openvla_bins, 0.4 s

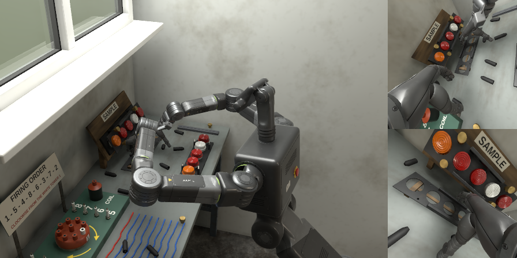R -194 76 1974, -2 86 51, -97 -15 21, 96, tips 15 -31 112, 21 124 112, 4 124 114, -12 125 110, -29 120 89. L -222 118 1691, -2 87 49, 53 43 -73, 72, tips 15 -3 124, 24 -90 125, 7 -90 125, -10 -40 66, -21 -40 60. Base. Camera 1132, 2 -86 -51

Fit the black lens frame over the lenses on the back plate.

106 138 141 127 129 129 255 128 128 128 128 128 128 128 128 128 128 128 128 128 128 128 128 128 128 128 128 128 192 128 128 128 128 128 128 128 128 128 128 128 128 128 128 128 128 128 128
